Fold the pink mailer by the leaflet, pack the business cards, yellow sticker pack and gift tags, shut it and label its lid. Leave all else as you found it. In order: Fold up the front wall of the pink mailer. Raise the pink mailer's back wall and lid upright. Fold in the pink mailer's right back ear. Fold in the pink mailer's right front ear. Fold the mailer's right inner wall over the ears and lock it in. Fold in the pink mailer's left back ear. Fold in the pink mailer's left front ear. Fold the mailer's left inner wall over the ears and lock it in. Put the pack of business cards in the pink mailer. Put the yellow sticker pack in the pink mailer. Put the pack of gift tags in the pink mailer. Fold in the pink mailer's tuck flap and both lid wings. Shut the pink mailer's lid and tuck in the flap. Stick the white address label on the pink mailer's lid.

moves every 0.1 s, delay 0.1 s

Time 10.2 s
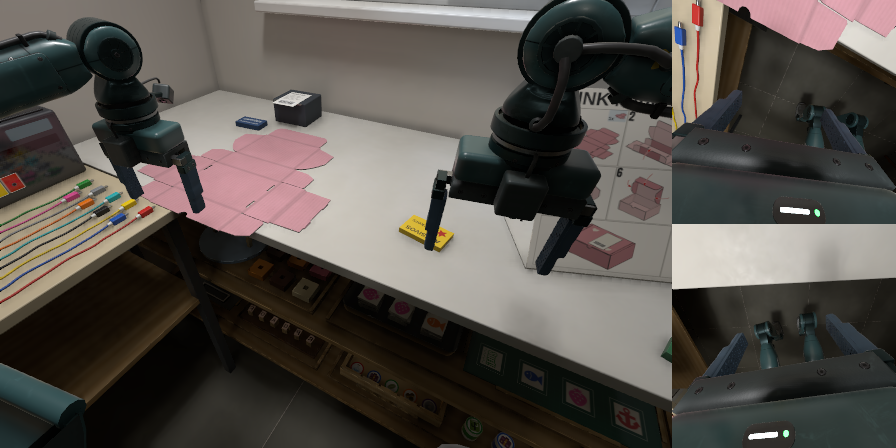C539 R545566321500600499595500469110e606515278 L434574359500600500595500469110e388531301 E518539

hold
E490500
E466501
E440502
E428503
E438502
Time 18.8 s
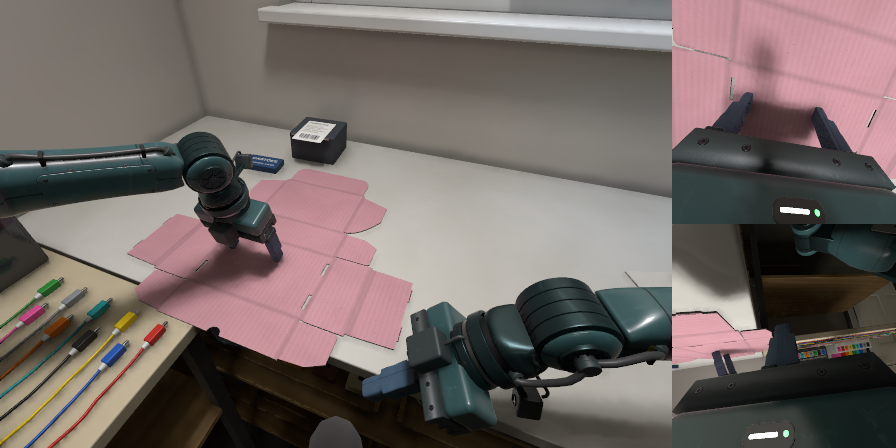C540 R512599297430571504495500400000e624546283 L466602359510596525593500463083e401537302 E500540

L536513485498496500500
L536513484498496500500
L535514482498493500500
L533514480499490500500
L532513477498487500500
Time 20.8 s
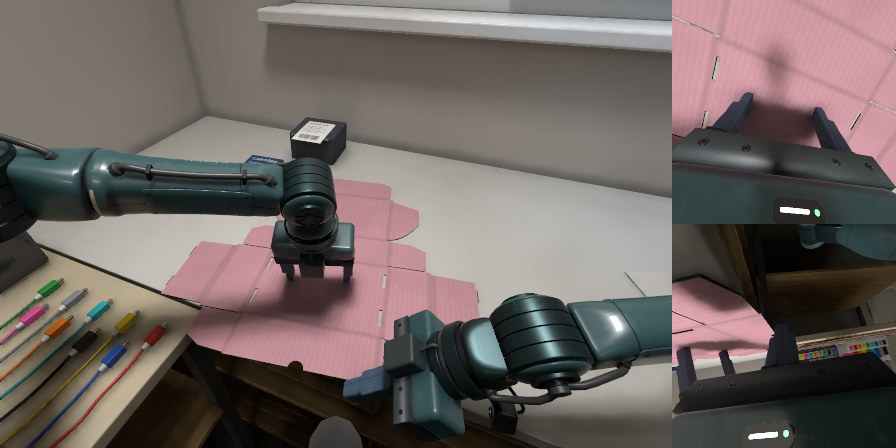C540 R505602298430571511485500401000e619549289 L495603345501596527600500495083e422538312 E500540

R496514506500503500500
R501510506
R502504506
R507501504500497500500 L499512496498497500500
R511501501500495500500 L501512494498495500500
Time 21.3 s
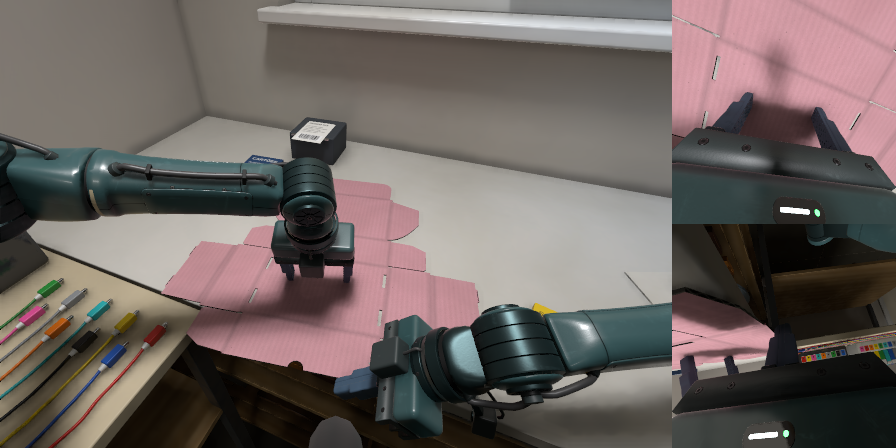C540 R504606301431571514481500402000e616555291 L495603345501596527600500495083e422538312 E500540

R515500499500494500500 L503512492498492500500
R516500498500493500500e511482490 L505512490498491499500
R515500499500493500500 L505512490498491500500
R513500500500494500500 L504512491498493500500
R508500501 L503512493498496499500
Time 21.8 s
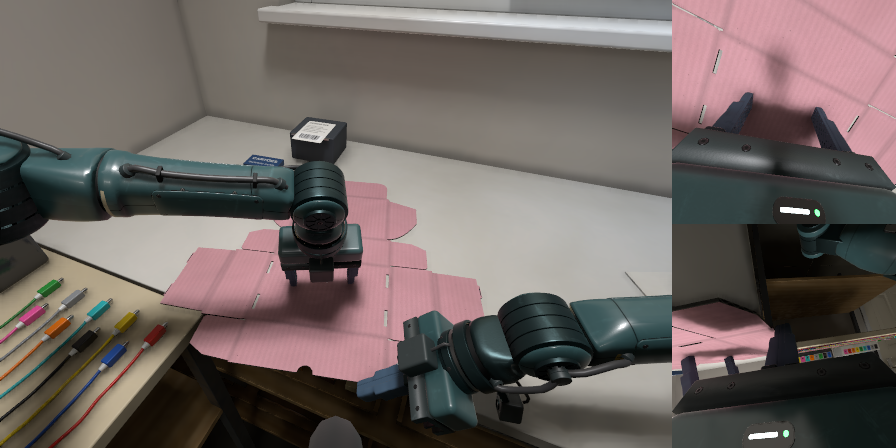C540 R511606299429571505493500400000e622547286 L496603343498596528600500508083e424538313 E500540

R504501502500499500500
hold
L500512496
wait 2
R500500500 L500506496
R500500498 L500501497
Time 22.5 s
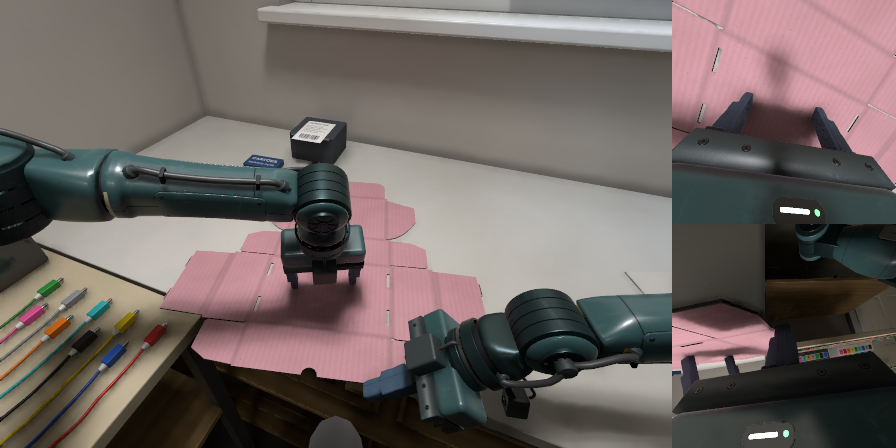C540 R513606299429570503495500400000e623546285 L497603342497596528600500509083e425538313 E500540

R496500498500502500500 L498501500498505500500
R492500498500504500500 L495501504499512500500
R489501498500504499500 L493502506499515499500
R490501499500504500500 L493503506500514499500
R494501500 L495508505500509500500
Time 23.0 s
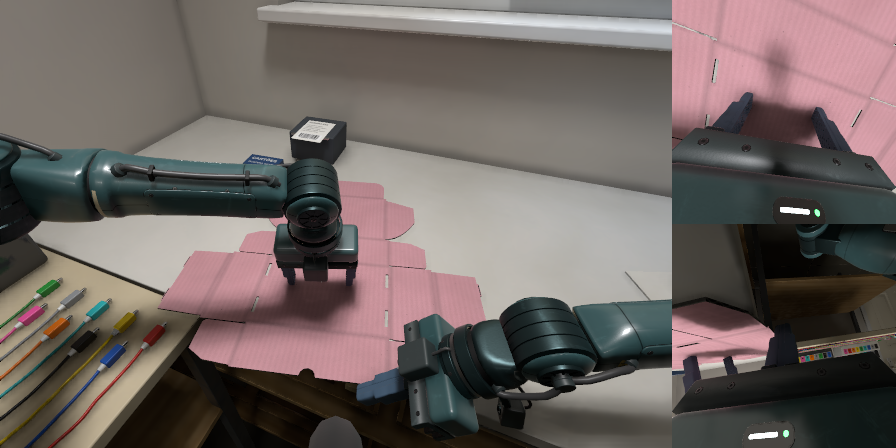C540 R510606298430571507491500400000e621548286 L495603342501597526600500496083e422538312 E500540

L498512503
hold
R500501501 L499512501
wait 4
R500501502
hold
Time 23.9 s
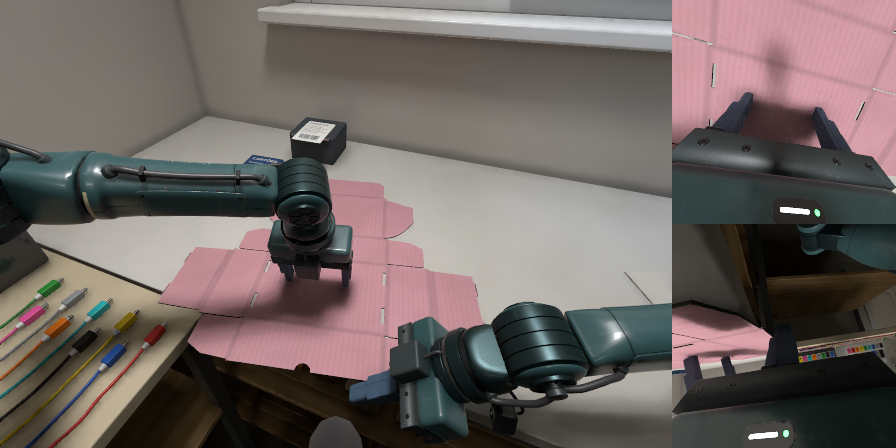C540 R508606298430571508488500401000e620550287 L494603344503597526599500488083e420539312 E500540

hold
hold
R495500503499501500500
R492500505499502500500e492501509
R494501506
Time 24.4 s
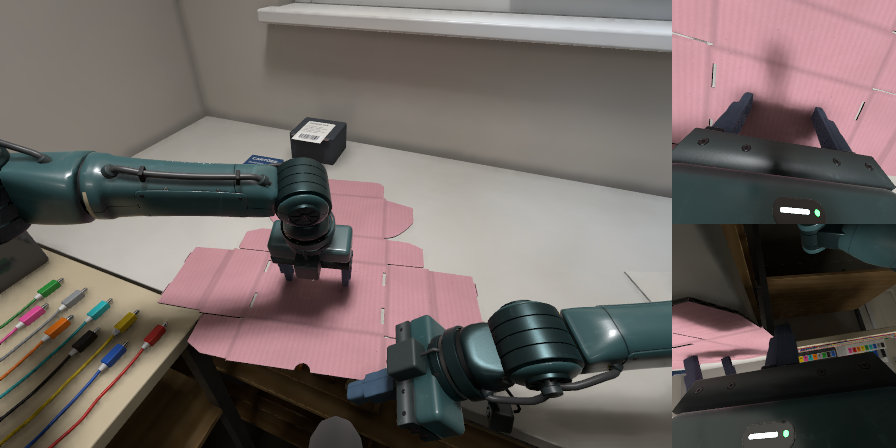C540 R507606299430570509487500401000e619550288 L494603344503597526599500488083e420539312 E500540

R498502507
R500502507
R501501505
R501498503
R501495503
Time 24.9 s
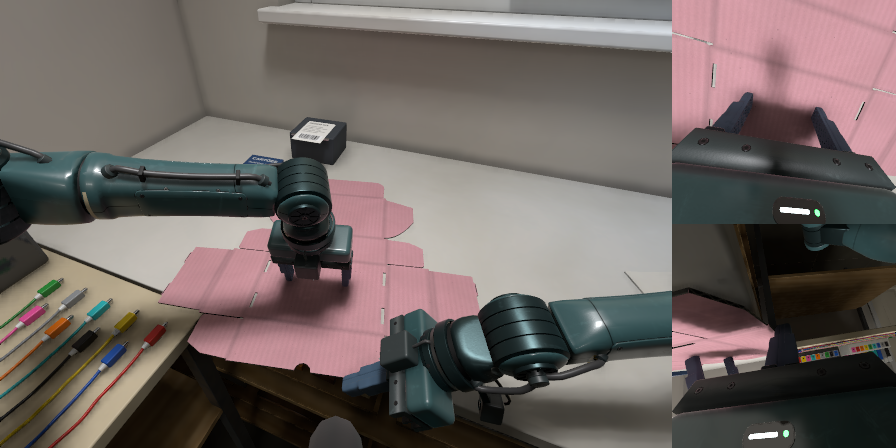C540 R506606301430570509487499401000e618550290 L494603344503597526599500488083e420539312 E500540

R501491504
R501487504
R501483506501501500500
R501480509
R502479515
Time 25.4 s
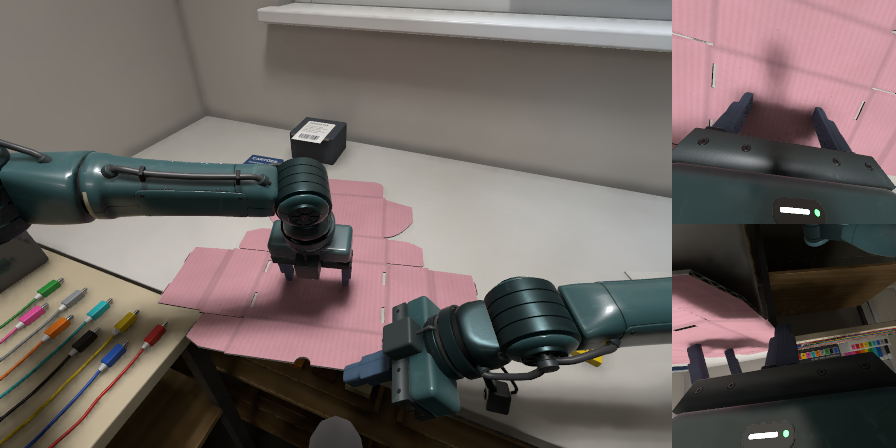C540 R507600302430571509486499401000e618547290 L494603344503596526599500488083e420539312 E500540

R502480521e500482501
R503482529 Le500502501
R504486537
R505494543
R506504546 L500513497
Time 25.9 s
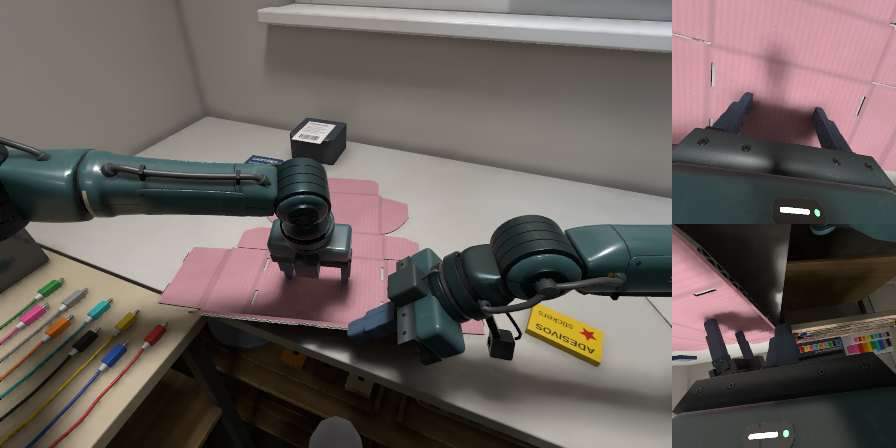C540 R508590313429570508487499401000e619539291 L494603345503596527599500488083e420538312 E500540

R506515541
R505520535501501499500
R504527525
R503528517
R502521508
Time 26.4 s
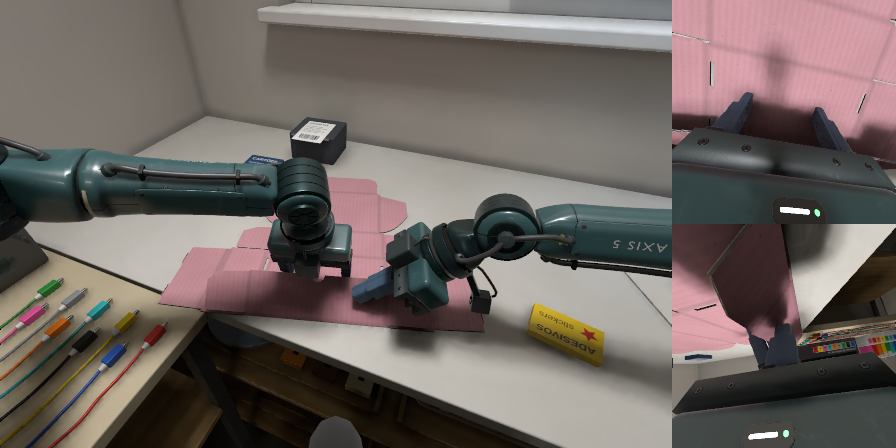C540 R510596329429570510487500401000e616543293 L494603345503596527599500488083e420538312 E500540

hold
hold
hold
hold
R502515504
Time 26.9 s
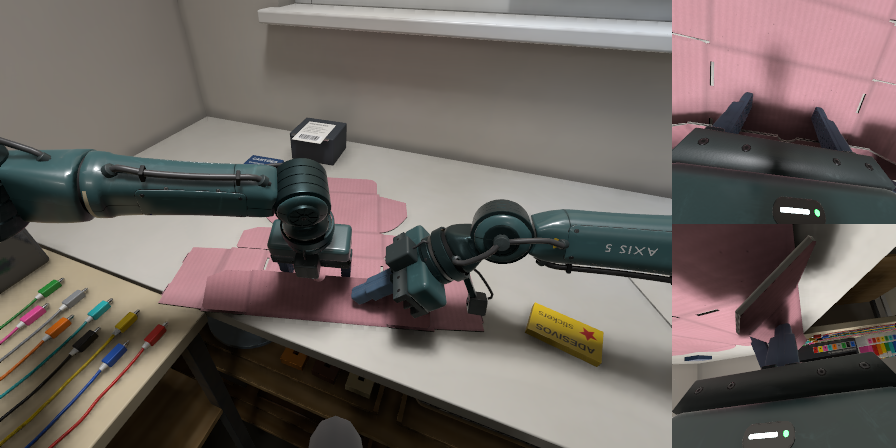C540 R510598330428569510487501401000e615544294 L494603345503596528599500488083e420538312 E500540

R502516504
R502516504
hold
hold
hold
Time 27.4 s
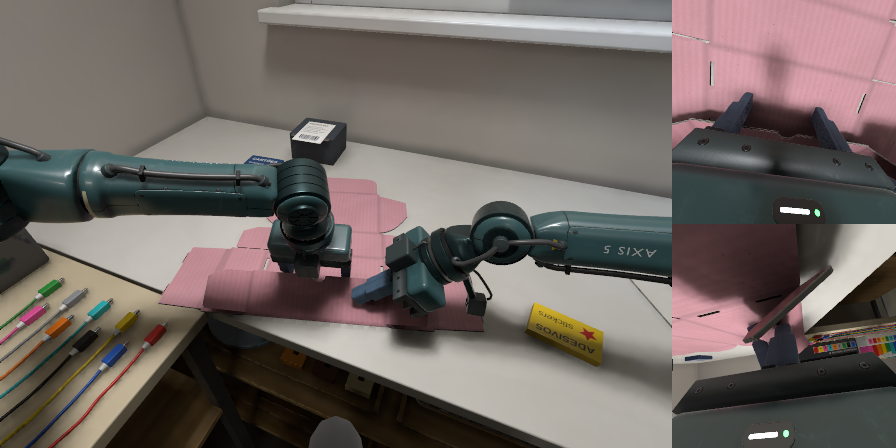C540 R510599331428569510487501401000e615545294 L494603345503596528599500488083e420538312 E500540

hold
R502512502
R501500496e500491501
R500486489
R499478483
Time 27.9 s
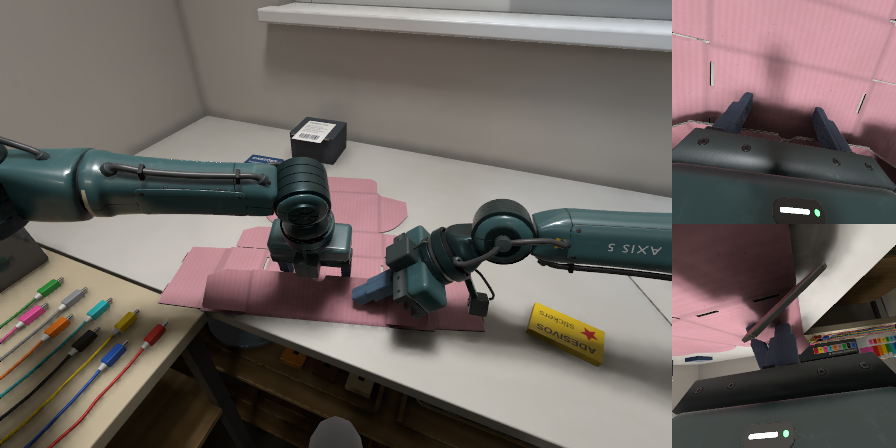C540 R510598330429570510487501401000e615543294 L494602345503596527599500488083e420538312 E500540

R498479480
R497485478
R499488480500501500540
R510480491499503502540
R523471505499505504540
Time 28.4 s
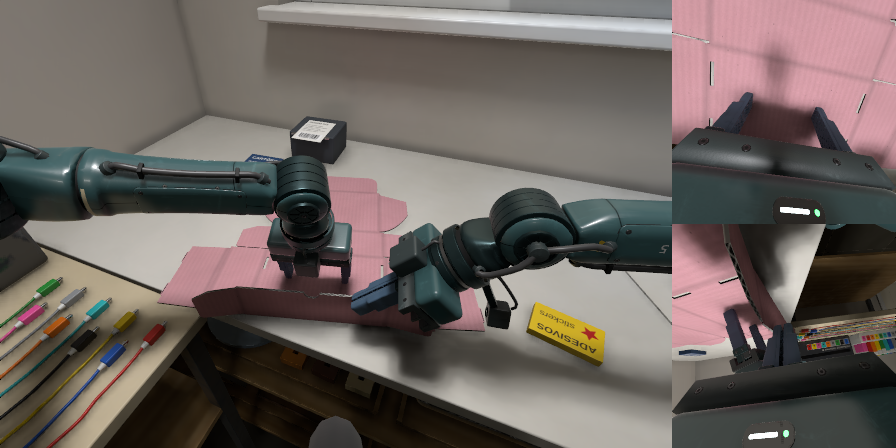C540 R509587319430571511485500401007e618537291 L494602345503596527599500488083e420538312 E500540

R533476523500507505540
R536488536500507505534
R534499546500507505500
R530505549500507505500e503508496
R526509551500507505500e498506504
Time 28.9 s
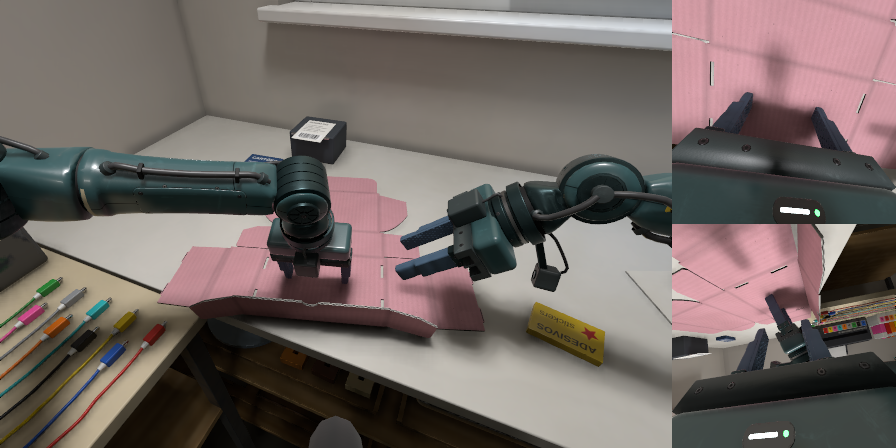C540 R525579332426565518474498403047e627538279 L494602345503596527599500488083e420538312 E500540

R524510553500507505500
R519514553500507505500
R516516554500507504500
R513519554500507504500
R510520554500508504500
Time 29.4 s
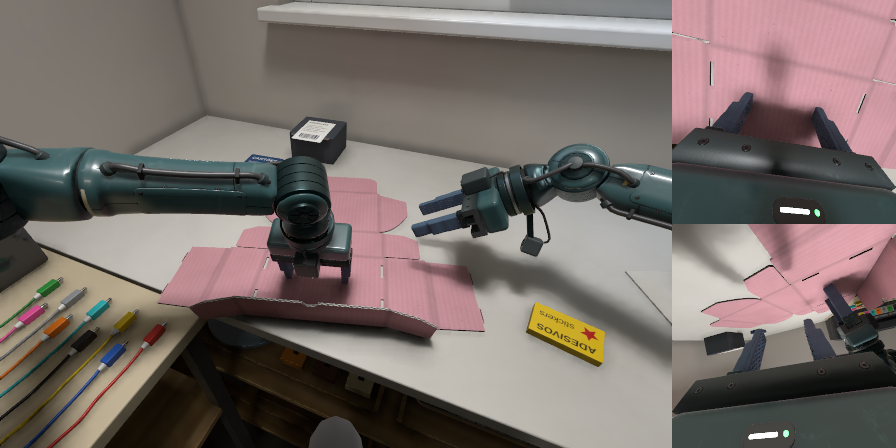C540 R537586362423558528462495408054e623544284 L494602345503596527599500488083e420538312 E500540

R508522553500508505500
R507523550501507504500
R503526536501504502500
R499525520
R498516508500501500500
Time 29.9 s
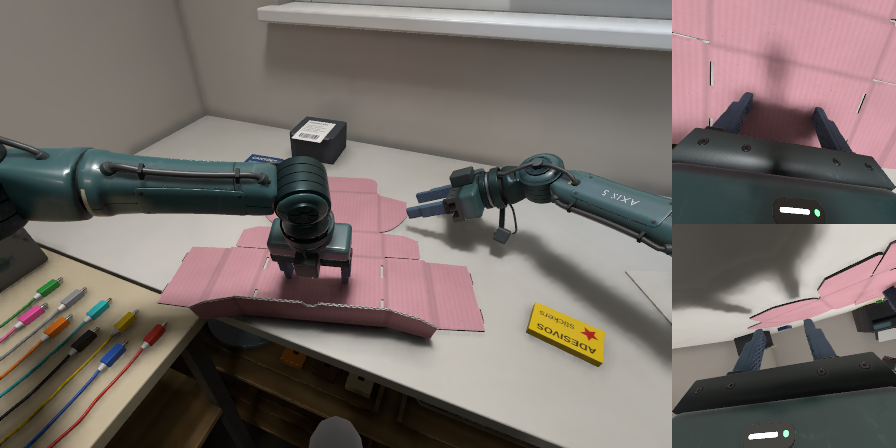C540 R540599384423552536454492412054e611555296 L494602344503596527599500488083e420538311 E500540

R499506503
hold
hold
hold
R495503507500498500500
R492504512500496500500
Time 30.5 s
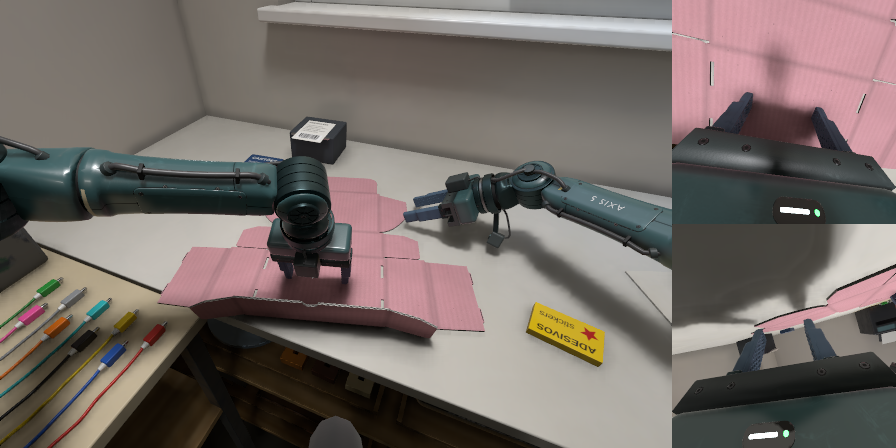C540 R540601385423552536453492412054e609557297 L494602345503596527599500488083e420538312 E500540

R493504510
hold
hold
hold
R500502501
R500504501
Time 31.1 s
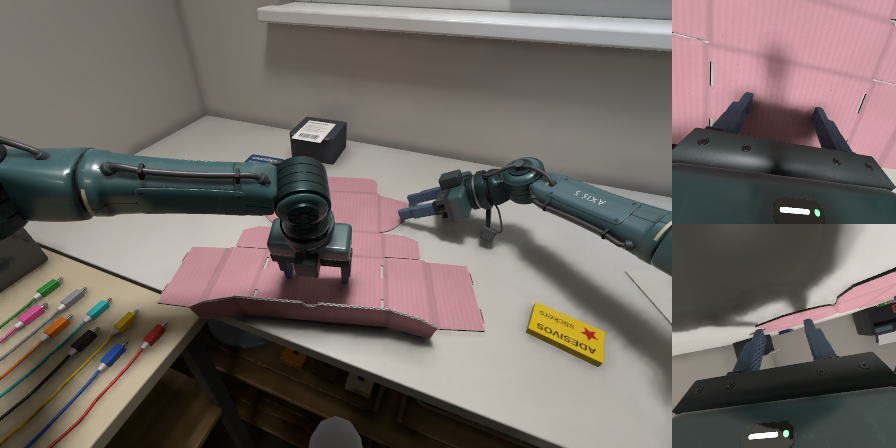C540 R538602388422552533456492410054e604558300 L494602345503596527599500488083e420538312 E500540

R500505501
R500505501
R500506501
R500506501
R500506501
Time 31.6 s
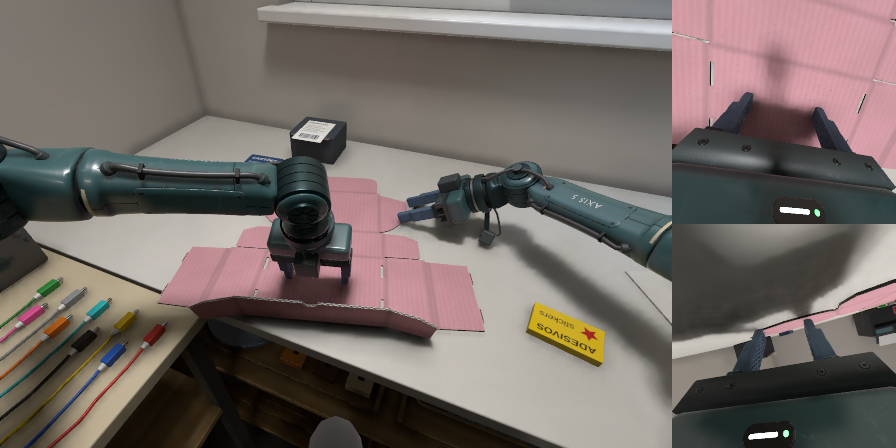C540 R538604388422552533456492410054e604559300 L494602345503596527599500488083e420538312 E500540

R500501501 L500501501500500500500
hold
hold
hold
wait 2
R496502500
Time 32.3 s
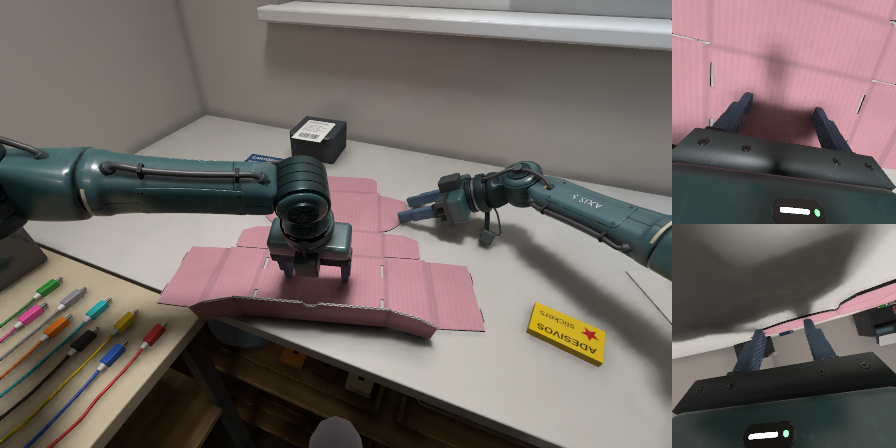C540 R538604388422552533456492410054e604559300 L494602345503596527599500488083e420538311 E500540

R493502500
R492502499
R493501499
R494496500
R494490500
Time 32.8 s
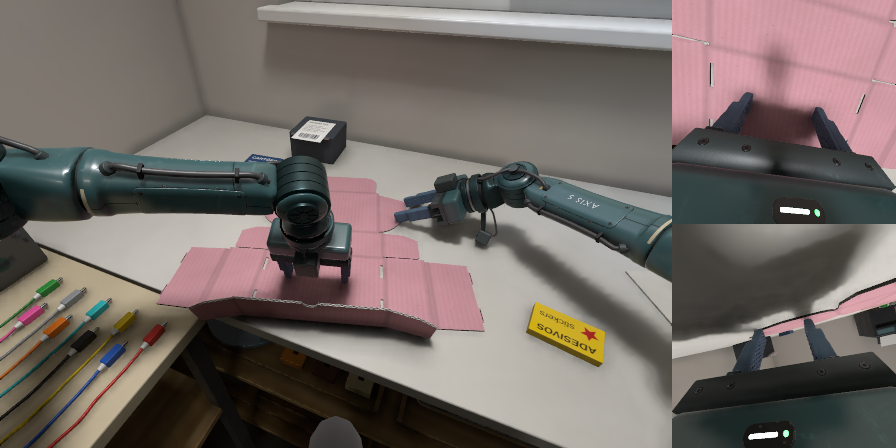C540 R536604388422552534456492411054e603559300 L494602344503596527599500488083e420538311 E500540

R490481500
R487476501
R479476502
R475481503
R486483506
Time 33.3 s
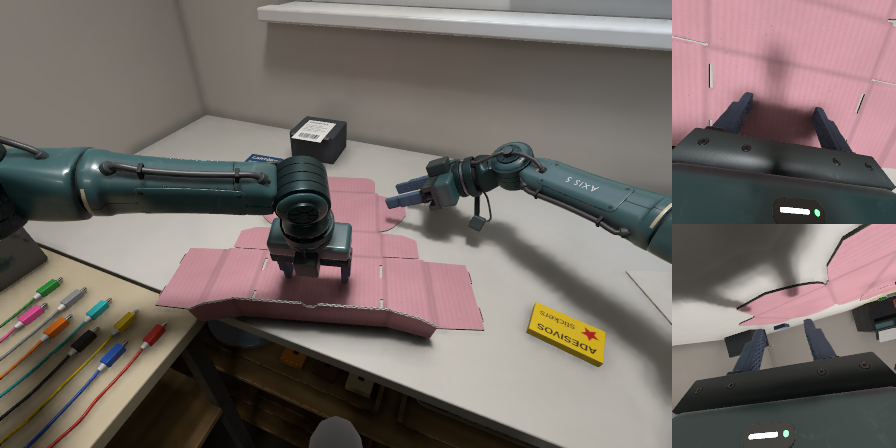C540 R529594389422552534456492411054e602554302 L494602344503596527599500488083e420538311 E500540

R503486511500500499500
R511501518499502497500
R510517522498503495500
R506534517497504495500
R501541508497504495500
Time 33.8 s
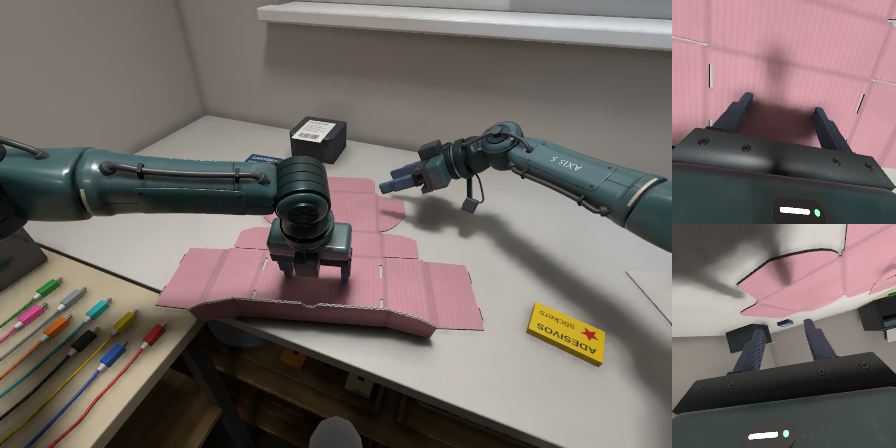C540 R529592396425556534454492412054e596552307 L494602344503596527599500488083e420538311 E500540

R500529503
R500510501
hold
R500500500500501500500
hold
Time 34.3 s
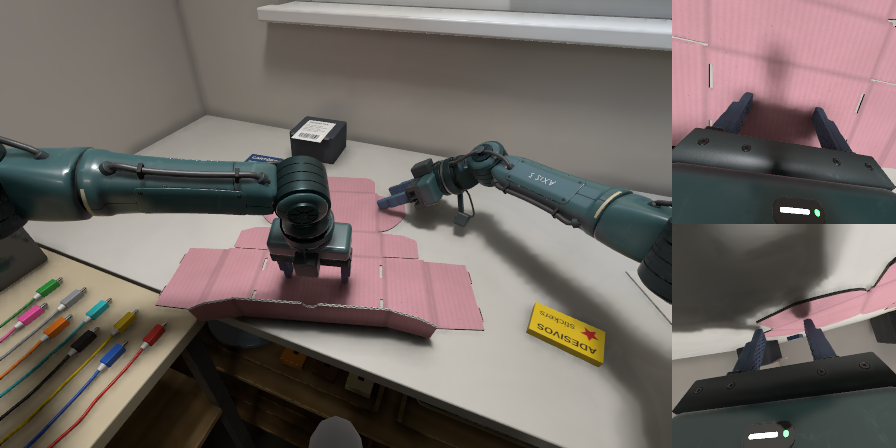C540 R529604397428560535451492413054e591556308 L494602344503596527599500488083e420538311 E500540

hold
hold
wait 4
R514497495501497502500 L500503500
R527496488502495504500 L500505500
R524500478503495506500 L500507500
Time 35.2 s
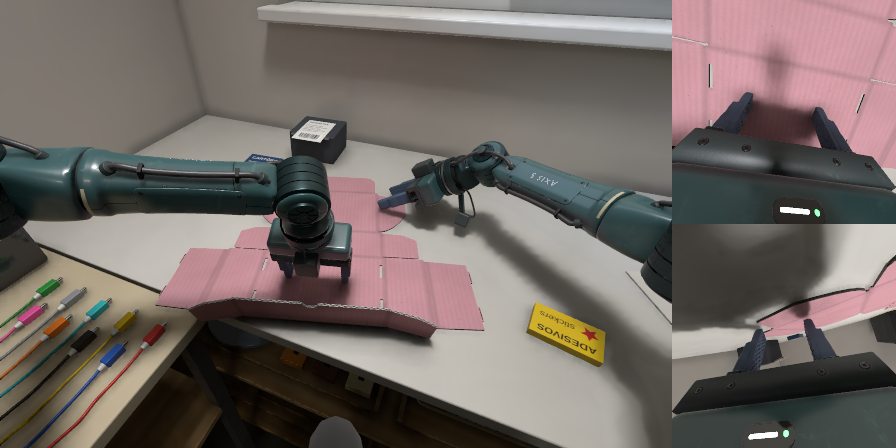C540 R531603397427559535452492413054e593556307 L494602344503596527599500488083e420538311 E500540

R510505473503496506500 L500508500
R500507481
R496505494500499501500 L500509500
R493503501
R494502501
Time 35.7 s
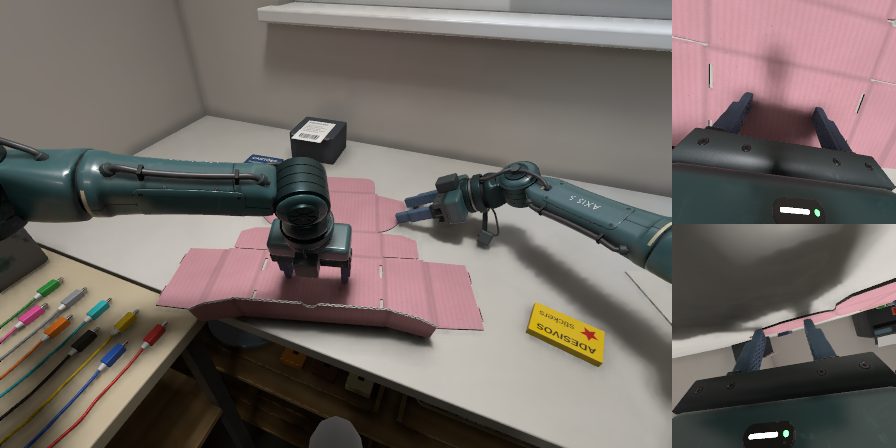C540 R536604388422553533457492410054e603560300 L494602345503596528599500488083e420538311 E500540

R495502501
R495501501
R494496501
R492489500
R488481500e500487504
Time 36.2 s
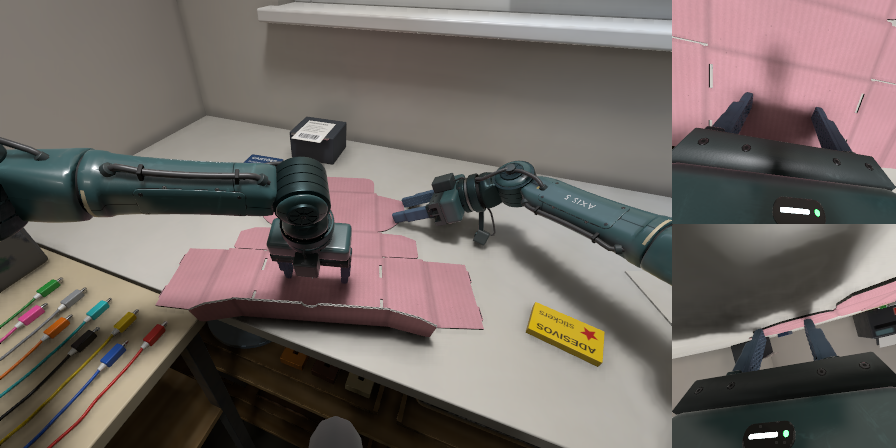C540 R535604388422553533456492410054e603560301 L494602345503596528599500489083e420538312 E500540

R485476502e498484506
R479477503e494485508
R475481504
R487484507
R502487511
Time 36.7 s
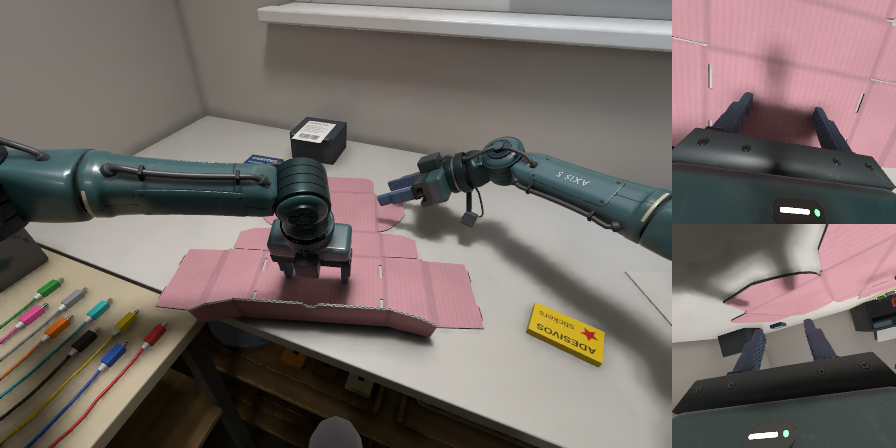C540 R525593389422553533457492410054e601553304 L494603345503596528599500489083e420538312 E500540

R511500518499501497500
R510517522498503495500
R505534517497504494500
R501542509497505495500
R499529504
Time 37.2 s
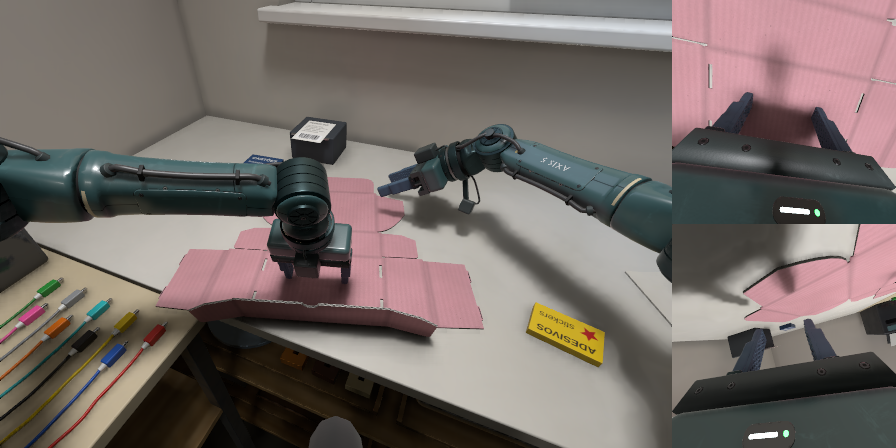C540 R528596397426558534454492412054e593553308 L494603345503596528599500489083e420538311 E500540

R500512502
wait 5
R501501501
hold
hold
hold
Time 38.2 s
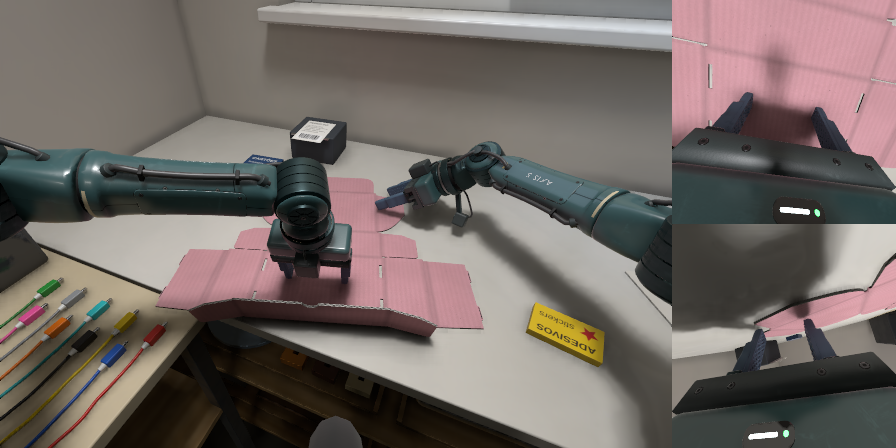C540 R528604398428560535451492413054e591556309 L494603345503596528599500489083e420538312 E500540

R511499500501507503500
R521498498503514507500 L500511500
R523499492503518507500 L500512500
R515501488502518504500
R507502489502515502500 L500513500
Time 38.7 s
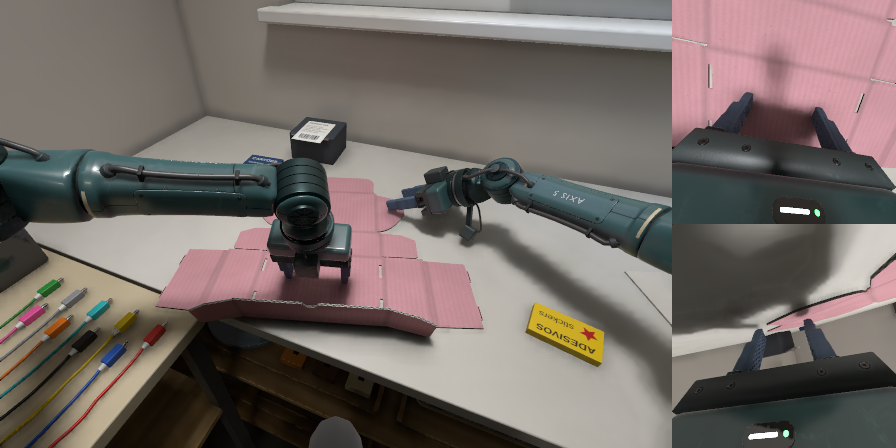C540 R535603396433554551435491424054e602556303 L494603345503596528599500489083e420538312 E500540

R501504492501510502500
R498504495500508502500
R495504495500507501500
R495504495500507501500
R496505498500508501500
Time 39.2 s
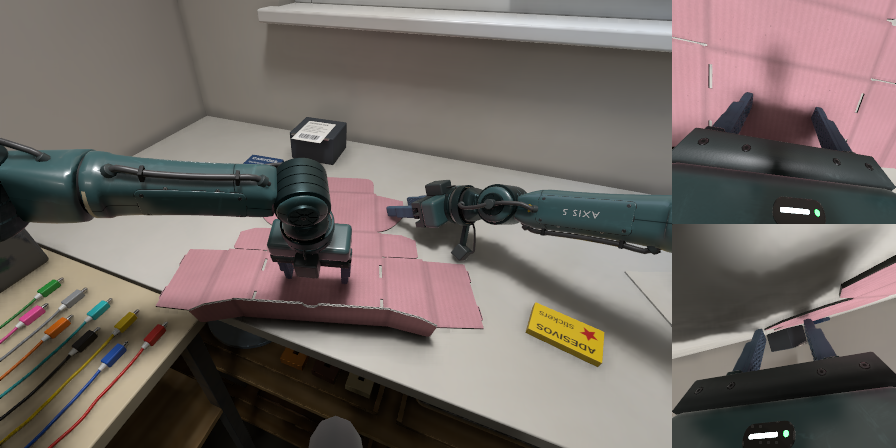C540 R535603391442550564423492437054e607545301 L494603345503596528599500489083e420538312 E500540

R500504502500510501500
R501505504499511499500e466464514
R501505505499510499500e476482509
R498506504499507499500e488496505
R496506503e495502503
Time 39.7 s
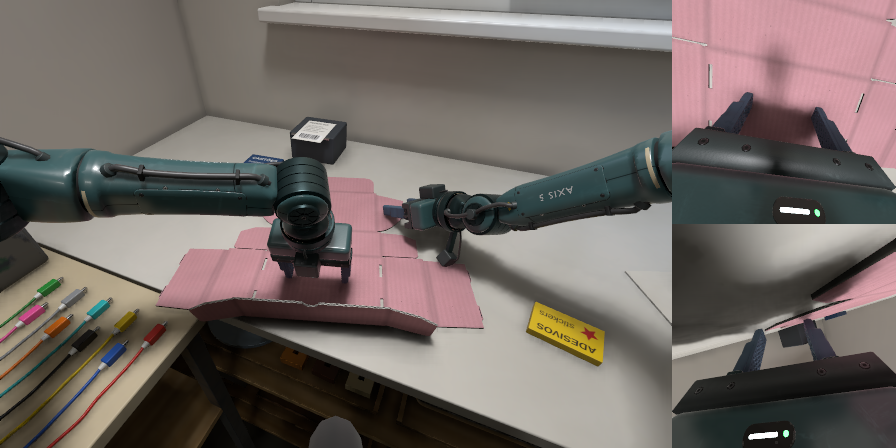C540 R533603392453549573414492450054e593524308 L494602345503596528599500489083e420538312 E500540

R494506502e498504502
R493505501e500505501
R492502501
R494498501
R494492502e501497499
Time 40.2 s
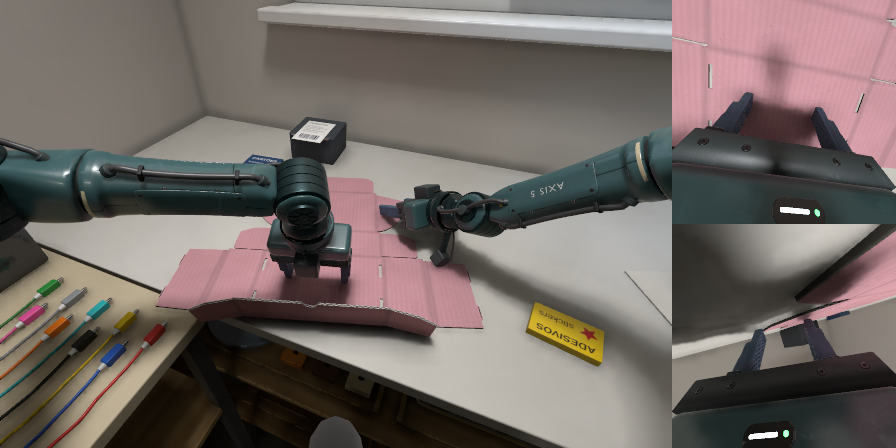C540 R531603392455550574413492452054e591523309 L494602345503596528599500489083e420538312 E500540

R495489501e504496497
R497492501e503497498
hold
hold
hold
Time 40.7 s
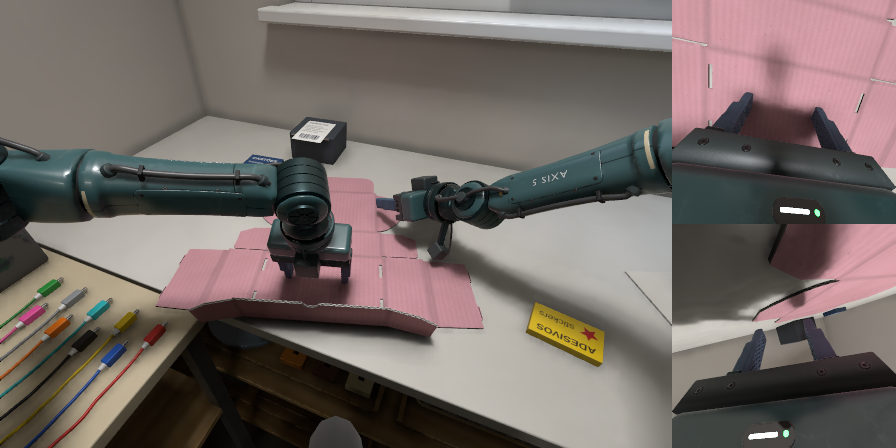C540 R530599392454550574413491451054e591521308 L494603345503596528599500489083e420538312 E500540

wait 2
R499502502
hold
R500502501
hold
R500502501
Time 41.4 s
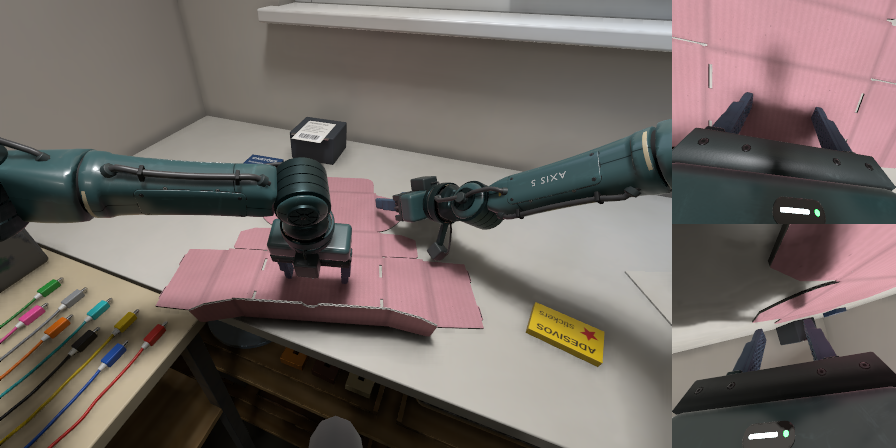C540 R529599392454550573413491451054e591522308 L494603345503596528599500489083e420538312 E500540

R499501501500499500500
R499498500500492501500
R500495500501485501500 L500514500
R505495502501482500500
R510496504500481499500e530554484 L500515500
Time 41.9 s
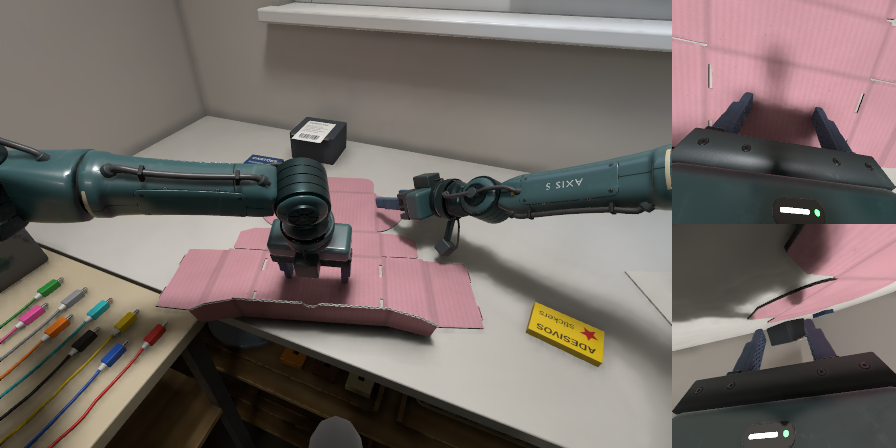C540 R529598392444549567421491440054e598528306 L494603345503596528599500489083e420538312 E500540

R515498506498482497500e514544491
R513498506496482496500e499527500
R509500505496486491500e492506505
R504502504498490487500e488490509
R502504503500493484500
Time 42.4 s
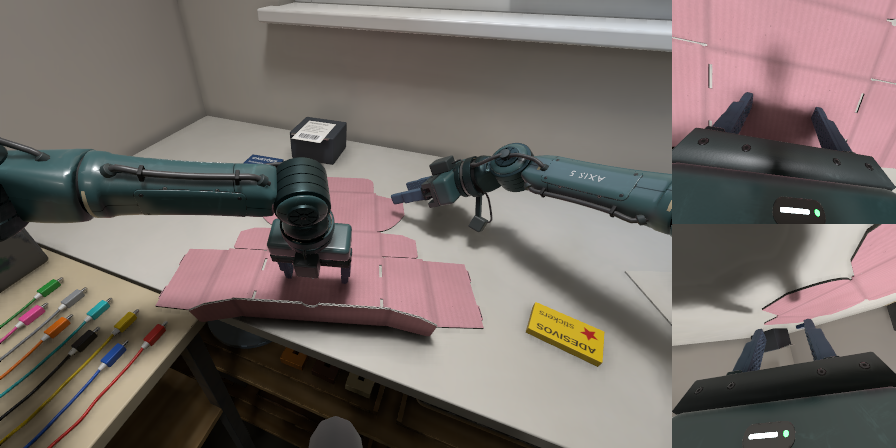C540 R536597394433558546441495420054e604545303 L494602345503596528599500489083e420538312 E500540

R503504504500494483500
R504505504500494483500
R504504504500494483500
R504504503500494483500
R504504503500494483500
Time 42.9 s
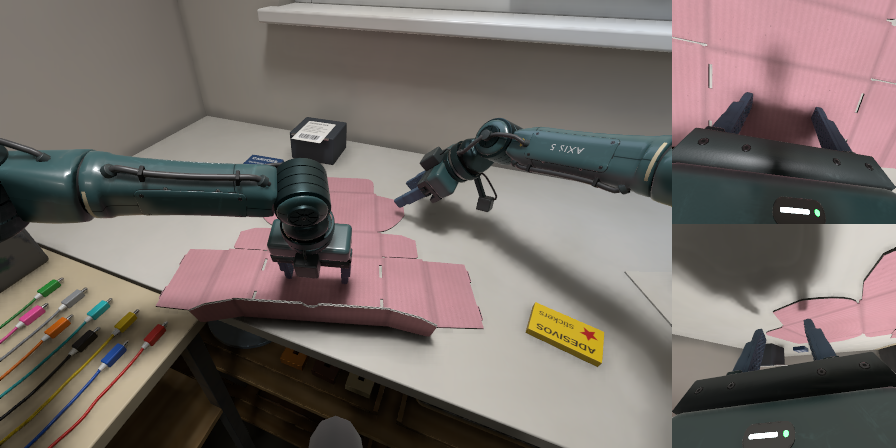C540 R538598395447575540451510414054e597537308 L494603345503596528599500489083e420538312 E500540

R504505503500494483500
R504505504499494483500
R504504504500494483500
R504505503500494483500
R504505503500494483500
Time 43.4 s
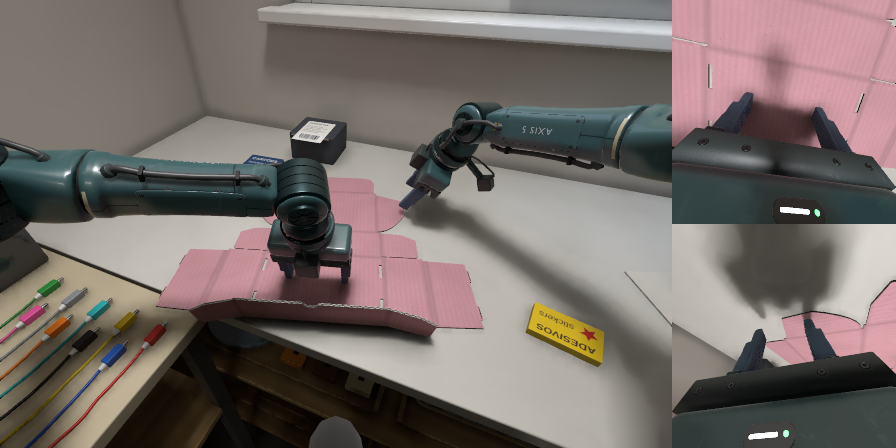C540 R540600397468588535466524409054e588531312 L494603345503596528599500489083e420538312 E500540

R504505504500494482500
R504504504500494483500
R504504504500494483500
R504504503499495486500
R502504502499496489500
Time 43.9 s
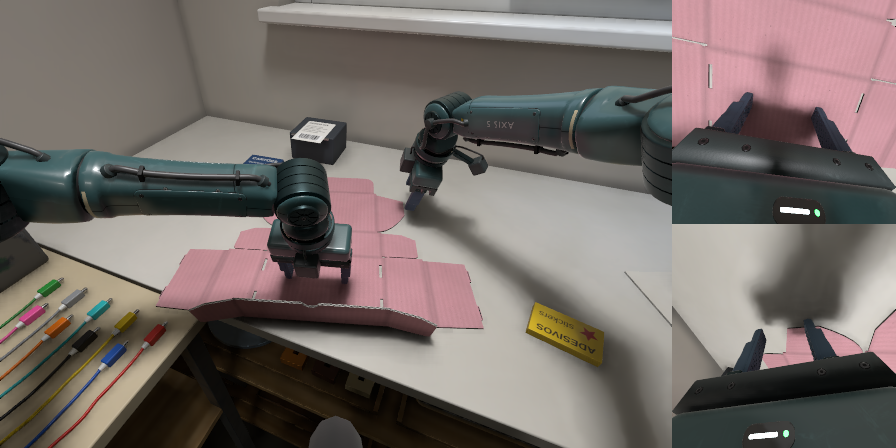C540 R542601398495594533488532406054e577528314 L494603345503596528599500489083e420538312 E500540

R502503502500498494500
hold
hold
hold
R500508502
R500513504
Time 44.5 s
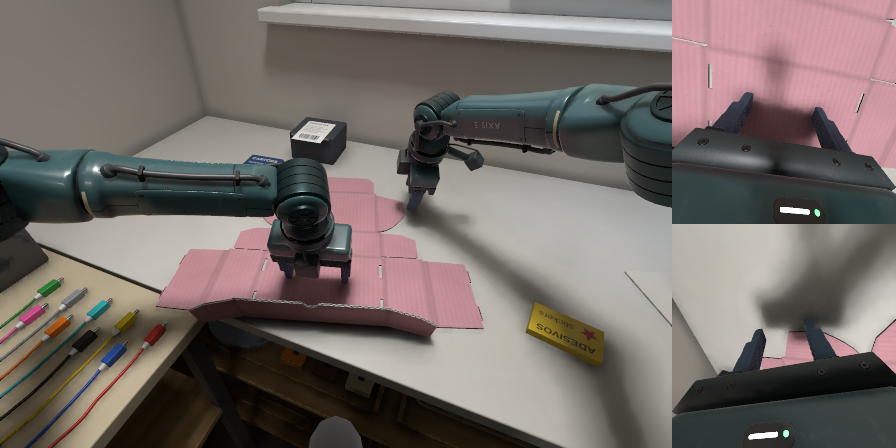C540 R542601398501594533493533406054e573528315 L494603345503596528599500489083e420538312 E500540

R499512503
R497507503
R495507503
R492507503
hold
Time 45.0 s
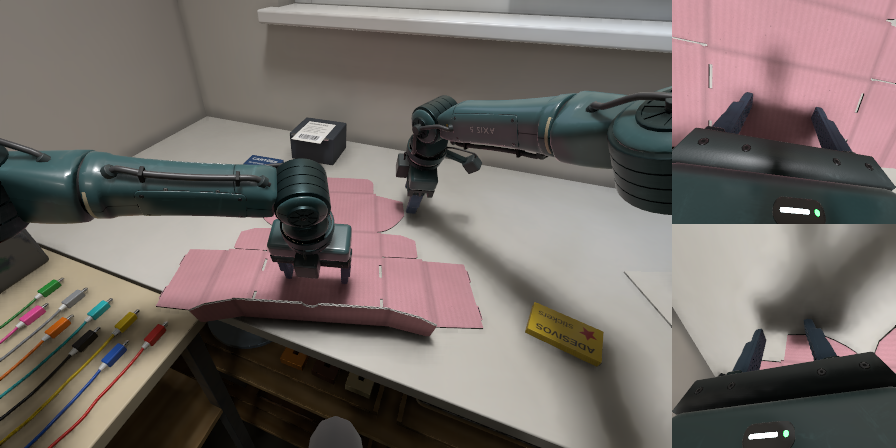C540 R542603399502595532493532406054e572530316 L494603345503596528599500489083e420538312 E500540

hold
R495507503
hold
hold
R493505502
